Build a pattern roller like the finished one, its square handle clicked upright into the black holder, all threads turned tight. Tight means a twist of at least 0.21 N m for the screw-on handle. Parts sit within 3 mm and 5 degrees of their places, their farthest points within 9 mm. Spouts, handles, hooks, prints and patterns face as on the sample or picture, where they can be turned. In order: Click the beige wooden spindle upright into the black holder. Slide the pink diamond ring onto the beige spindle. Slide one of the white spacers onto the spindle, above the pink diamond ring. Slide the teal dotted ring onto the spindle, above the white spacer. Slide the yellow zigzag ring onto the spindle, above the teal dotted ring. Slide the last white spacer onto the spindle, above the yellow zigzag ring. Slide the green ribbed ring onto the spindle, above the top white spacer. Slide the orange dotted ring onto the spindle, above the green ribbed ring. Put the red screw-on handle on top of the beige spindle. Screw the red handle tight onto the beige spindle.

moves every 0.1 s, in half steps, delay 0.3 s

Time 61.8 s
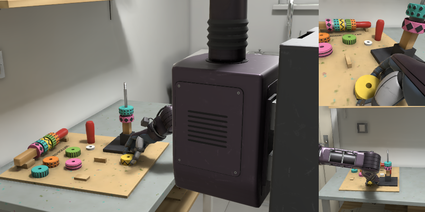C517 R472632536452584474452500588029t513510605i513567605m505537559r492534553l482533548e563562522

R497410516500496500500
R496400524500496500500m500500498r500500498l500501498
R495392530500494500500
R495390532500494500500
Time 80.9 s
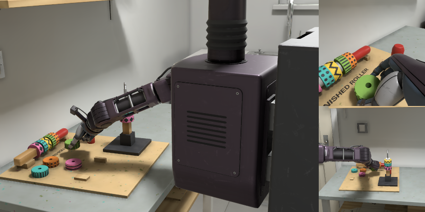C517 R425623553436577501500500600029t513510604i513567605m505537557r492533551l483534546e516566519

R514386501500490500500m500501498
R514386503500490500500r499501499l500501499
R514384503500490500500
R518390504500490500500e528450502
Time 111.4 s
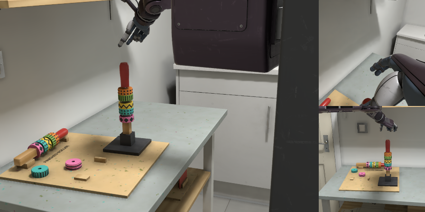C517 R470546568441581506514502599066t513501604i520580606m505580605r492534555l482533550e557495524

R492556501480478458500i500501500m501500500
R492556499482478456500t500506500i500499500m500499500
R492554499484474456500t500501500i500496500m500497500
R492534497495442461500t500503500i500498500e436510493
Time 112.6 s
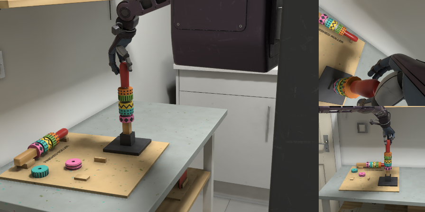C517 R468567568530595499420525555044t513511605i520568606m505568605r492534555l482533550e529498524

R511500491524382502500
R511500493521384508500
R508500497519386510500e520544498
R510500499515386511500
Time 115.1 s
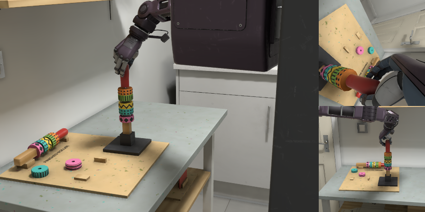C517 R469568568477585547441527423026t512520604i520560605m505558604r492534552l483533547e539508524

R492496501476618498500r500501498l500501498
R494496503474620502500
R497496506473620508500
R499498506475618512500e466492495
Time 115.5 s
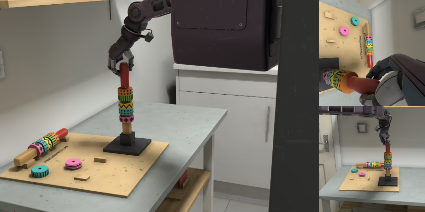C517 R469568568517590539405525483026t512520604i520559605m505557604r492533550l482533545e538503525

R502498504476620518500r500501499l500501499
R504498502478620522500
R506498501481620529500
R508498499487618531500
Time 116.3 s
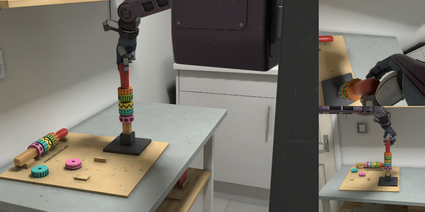C517 R469567569500597475479524595026t511520604i520559605m505558604r492535547l482535542e531501524

R503500488512620523500t505516496e470508495
R499502488514618519500e443496491
R499500490513586513500e447488491
R499500494508544505500e466486493
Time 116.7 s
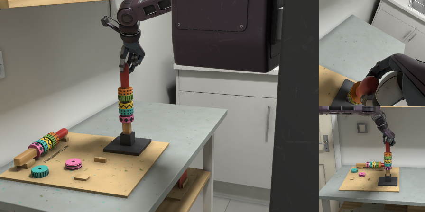C517 R469567568465593494550524583026t511520604i520559605m505559604r491536547l482535542e532501524

hold
Rt506515496m499491498
hold
Rt504510498i499496499m500494499
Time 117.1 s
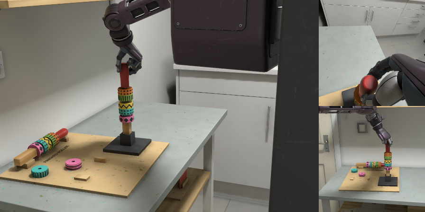C517 R469567568461589524586525544026t511521604i520559605m505560604r491536547l482535542e524500523

Rt500503500i500499500m501499500
Rt499499500i500502500m501502500
Rt499497500i500504500m500504500
Rt500494500i500506500m500506501r500500501l500500501
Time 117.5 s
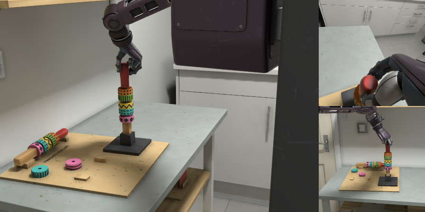C517 R469568568462589525587525543027t512520604i520559605m505559604r491536547l482535542e524500523

Rt500494500m500506501r500499503l500499503
Rt501496500m500502500l501497503
Rr500499505l500499503
R502498498498486500500m500499500
R502496502491444493500r500500503l500500501
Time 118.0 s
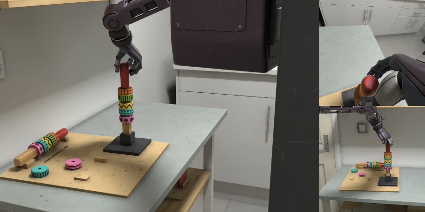C517 R469568568462589524587525543038t512515604i520565606m505566605r491536548l482535543e524500523

R499496506485404487500l500500501
R499496506484384481500r500500502
R497496506486380477500l501500501
R494496503490380471500l501500501e504496500
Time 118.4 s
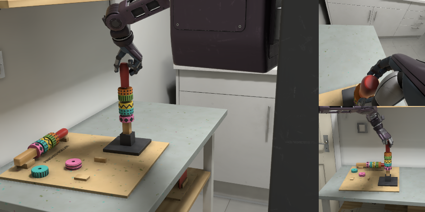C517 R469568568460590516580525555040t512513604i520566606m505566605r491535553l481534546e526499523

R490498499497378468500r500499501l500500501
R490498497503380468500l500500501
R492498495507380468500l500500501
R495498494513380469500e486500497
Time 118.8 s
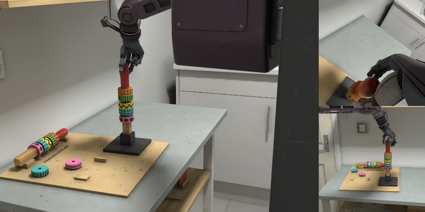C517 R469568569473595482529525592040t512513604i520566606m505566605r491534555l482533548e532499524

R495498490518382473500l500500501
R497498488524380478500
R501500488525380484500
R503500488527380488500e532500505
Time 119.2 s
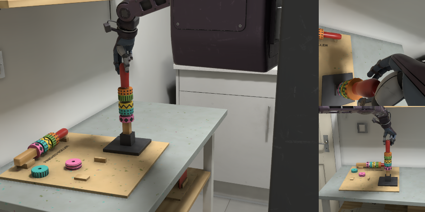C517 R469568569514597478456525586040t512513604i520566606m505566605r491534555l482533549e528499524

R507500489529380494500
R507498489526382500500
R509500491522384504500
R510500495519388508500
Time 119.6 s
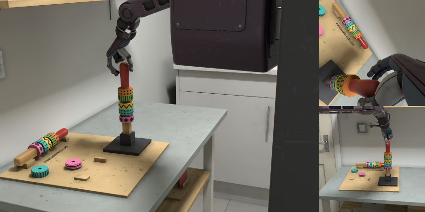C517 R468568568530593521406526522040t512513604i520566606m505566605r491534555l482533549e532500524

R510500497517390510500
R510500501513390511500
R508500501509386511500t500502500i500497500m500498500l501499501
R504500498505416510500t500509500i500491500m500491500
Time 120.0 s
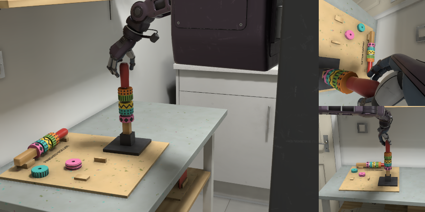C517 R469568568499588548417526451040t512513604i520566606m505566605r491534555l482533549e540503525

R500498496503456506500t500506500i500497500m500498500l501500500
R500498496t500504500i500494500m500495500
Rt500499500i500499500m500495500
Rm500495500
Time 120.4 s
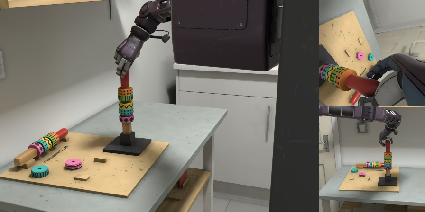C517 R469568568460583539465525410034t512516604i520562606m505562605r491534556l482533550e534509523

Rt500504499i500496499m500500499
Rt501511498i499493499m500498499r500500498l500500499
R500498498500502500500t501514497i499492498m500497498l500500498
R498498496498532496500m500496499r500500497
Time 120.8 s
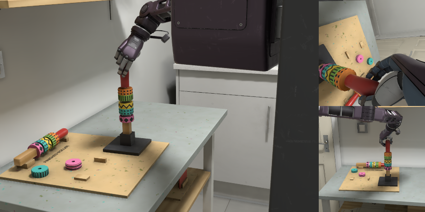C517 R469568568457582537470526408030t513516605i520560606m505557606r491534556l482533550e532509523

R495498494497574490500i499492498m500495498l501500498
R493498493493602489500r500500498l501500498e547470510
R492496495491610491500t501513497r500500498
R490496497485614491500t501516497i499490498m499495499r500500498l500500498
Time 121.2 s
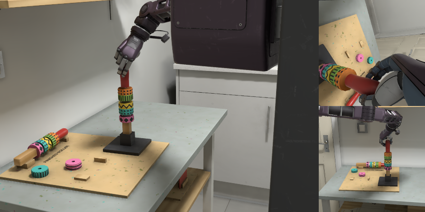C517 R469568568458583538468526409027t513519604i520559606m506557605r491533554l482533548e534509523

R490498499481614492500t502517496m499494499r500500498
R492496501478618496500r500500498l500500498
R494496503476620500500r500501498
R496496504474622504500m500494498l500501498e456490496
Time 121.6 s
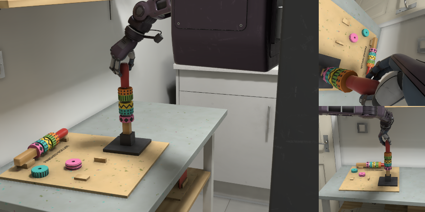C517 R469568568501588548415526454026t512519604i520559605m505557604r492533551l482533546e539503525

R499498506473620510500
R502498504475618516500
R504498502476618520500r500501499l500501499e484498497
R506498501480618524500
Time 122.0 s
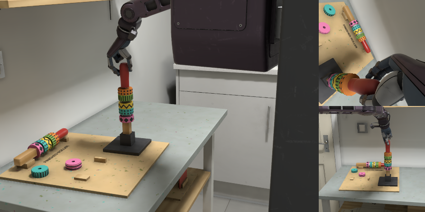C517 R469568568531594518407525527026t512519604i520558606m505557605r492534549l482533544e532500524

R508498501483620529500
R508498497489618531500
R508500495495618532500t505517496r500501499e514494503
R507500491501618530500
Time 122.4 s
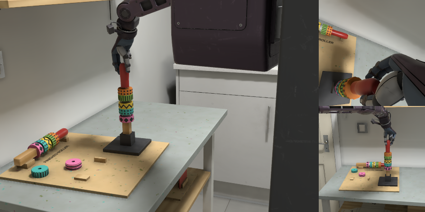C517 R469568569516597481451525584025t511519604i521557606m505557605r492535548l482535543e529500524

R505500488506620529500
R503500488510618527500
R501500486514618523500
R499500488515598517500e460506493
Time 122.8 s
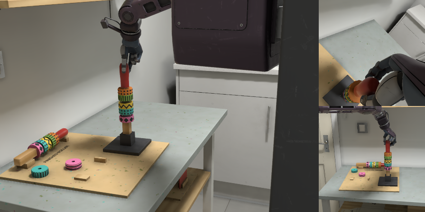C517 R469568569478596481521524595025t511519604i521557605m505558605r492536547l482535542e532499524

R497500492509556509500t506516496i498492498m500492498
hold
hold
hold
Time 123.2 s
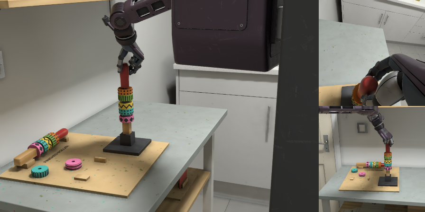C517 R470568568460590515578525557025t511520604i521557606m505558605r492536547l482535542e527500524

Rt504509498i499495499m500495499
Rt500501500i500499500m500499500
Rt500498500i500502500m500502500
Rt500496500i500504500m500504500
Rt501493500i500508499m500507500r500500501l500500501
Rt501495500m501507500r500499503l500498504
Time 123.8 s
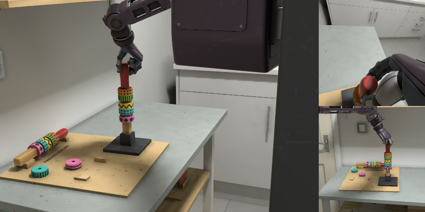C517 R470568568461590520583525550027t511519604i520558606m504559605r492536547l482535542e526500523

Rt501497500i500504500r500498504l500499503
Rm501500500r500500504l501499505
R502498498496480498500t501500500i499499500r500499502
R502498502489438491500r500500502l501499503
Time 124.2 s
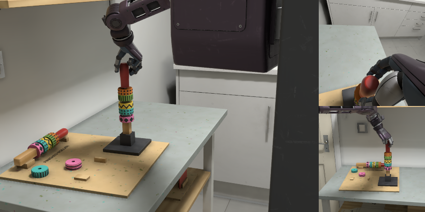C517 R469568568460590520583525550039t511513605i520565605m505566605r492535548l482534544e526500523

R501496506485402485500i500499500
R499496506486386479500r500500503l500500501
R496496504488382475500r500500502l500500501e510492503
R492498501492382471500
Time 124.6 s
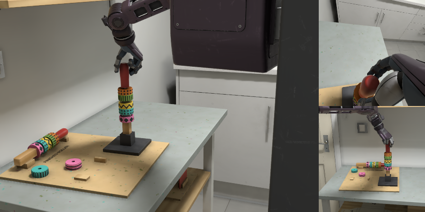C517 R469568568460591510573525563040t512513604i520566605m506566605r492534552l482533548e528500524

R490496499499382468500r500500501
R490498497505382468500
R493498493511382469500
R495500492516384473500e492498499
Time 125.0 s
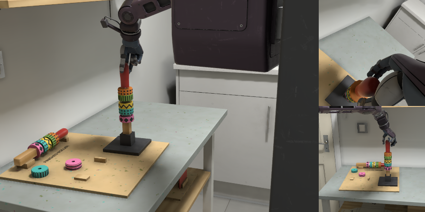C517 R469568569482596477511526596040t513513604i520565605m506566605r492534554l482533550e531499524

R495498490520382476500
R497498488524382480500
R501500488525384484500
R505500488527384490500
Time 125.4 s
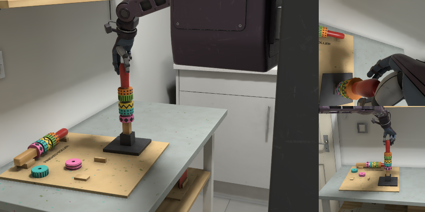C517 R468568568521597484443525578040t513513604i520565606m506566605r492534555l482533550e528500524

R507500489526382496500
R511500491524382502500
R511498493522384506500
R510498495519386508500
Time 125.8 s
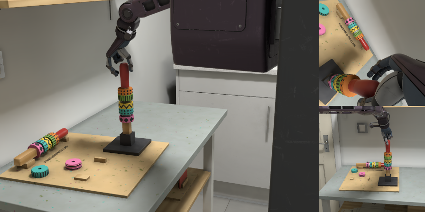C517 R468568568529593523405526517040t513513604i520565606m506566605r492534555l482533550e533500524

R508500497517388510500
R510500501513386511500
R508500501509396511500t500507500i500492500m500493500
R502500498503432508500t500502500i500498500m500499500
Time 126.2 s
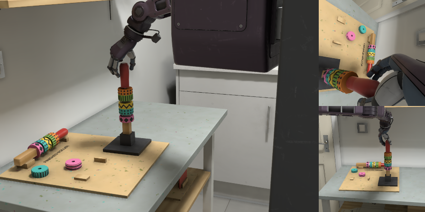C517 R469568568501588547415525455040t513513604i520565606m506566605r492534555l482533550e540504525

R498500496502472504500t500508499i499496499m500497499r500500499l500500499
Rt500504500i500499500m500495500r499500500l500500501
Rt500501500i500499500m500496501r500500501l500500501
Rt500498500m500496501
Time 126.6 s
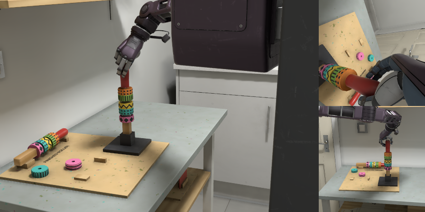C517 R470568568461583540463526411034t513516605i520562606m506562605r492534555l482533550e534510523

Rt500501500
Rt501508499i500496499m500497499r500500499l500500499
Rt501514497i499493499m499495498r500500497l501500498
Ri499494499
